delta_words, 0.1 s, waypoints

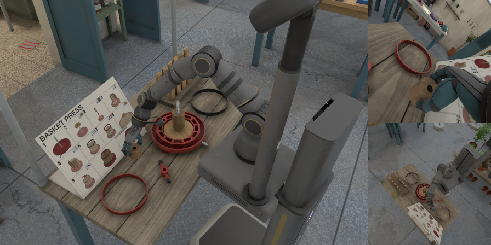R -206 1029 884, 0 100 0, -66 0 -75, 46, tips 12 10 104, 18 69 105, 4 68 105. Base. Camera 1108, 0 70 71, 100 0 0

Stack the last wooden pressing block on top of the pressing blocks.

R right 2 up 99 away 1 tipaway 0 close 14t501511499i500492499m500496499 B500501500
